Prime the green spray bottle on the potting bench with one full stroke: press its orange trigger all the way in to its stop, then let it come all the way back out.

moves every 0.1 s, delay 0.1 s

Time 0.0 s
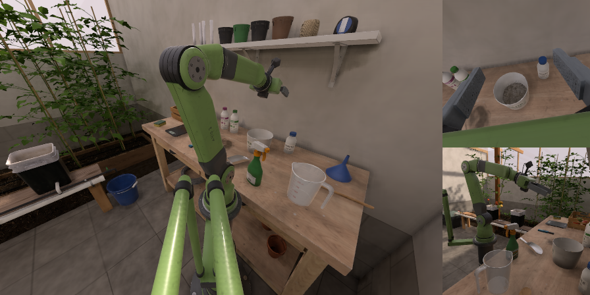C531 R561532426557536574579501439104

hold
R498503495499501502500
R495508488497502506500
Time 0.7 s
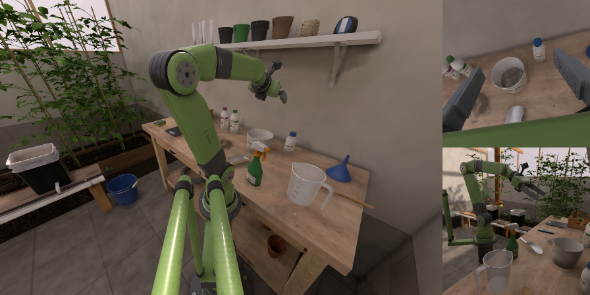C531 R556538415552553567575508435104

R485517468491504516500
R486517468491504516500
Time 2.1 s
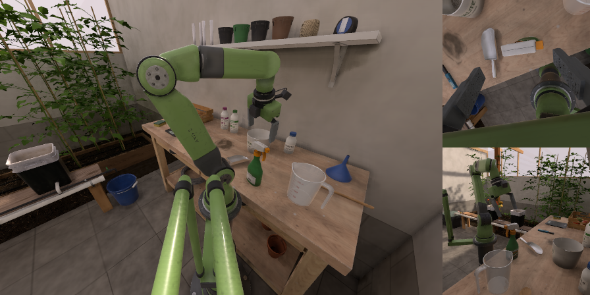C531 R539561381515593534553522418104

hold
R498509500
R496522500500501499500
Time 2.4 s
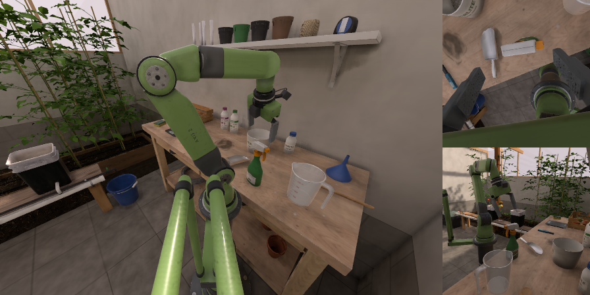C531 R539561381515593534553521418104

R496531501500502499500
R497534502500503499500
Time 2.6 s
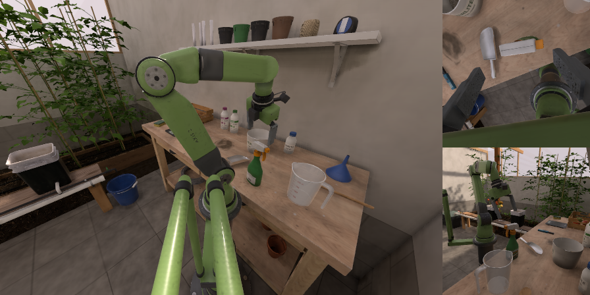C531 R538567381516593534552521418104

R499534504500503499500
R502533507500502499500
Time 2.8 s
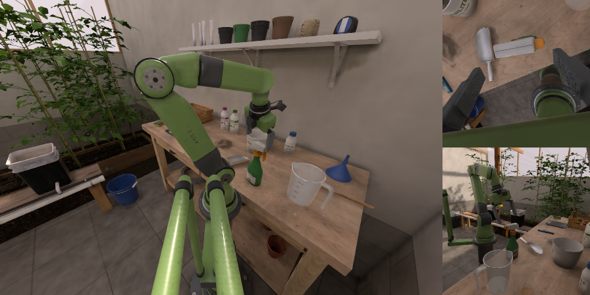C531 R538574382517593533551521416104

R504532509500501499500
R505531510
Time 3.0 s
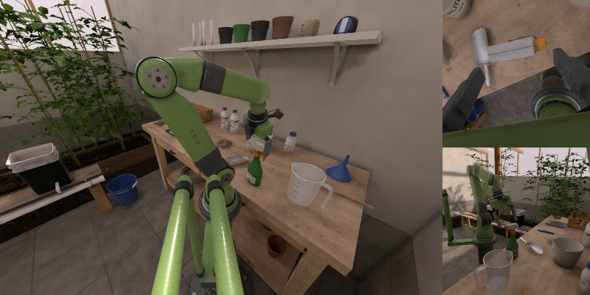C531 R539581384518593533550520416104

R505526509
R504519507
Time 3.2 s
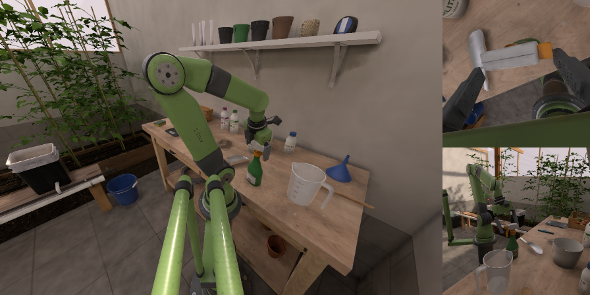C531 R540587386518593533550520416104

R502511504
hold
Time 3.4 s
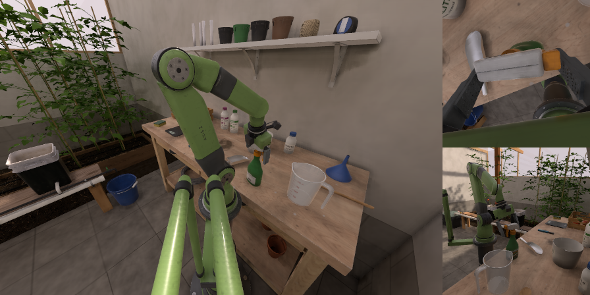C531 R540591387518593533550520416104

hold
R500500500500501500486
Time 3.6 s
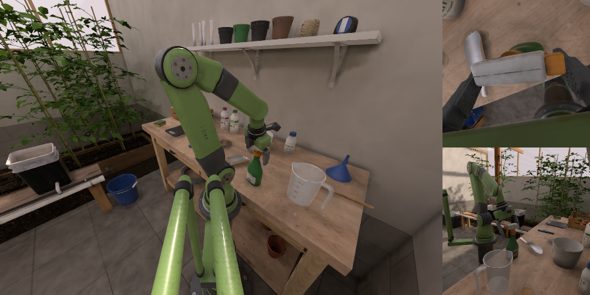C531 R541591387518593533550520416104

hold
R500500500500500500479
